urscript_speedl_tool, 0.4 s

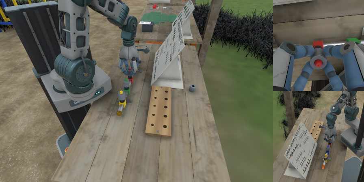R -45 490 755, 0 100 0, -87 0 -49, 33, tips 0 -26 158, 26 0 157, 0 26 158, -27 0 158. Base. Camera 588, -1 65 76, 100 2 0

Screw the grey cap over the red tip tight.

speedl(in_tool([0.000, 0.000, 0.000, 0.00, 0.00, 0.00]), a=5)
rq_move(232)
set_thumb([0.000, 0.020, -0.008])
set_index([-0.024, 0.000, -0.008])
set_middle([0.000, -0.024, -0.011])
set_ring([0.022, 0.000, -0.010])
set_base([0.000, 0.000, 0.000])
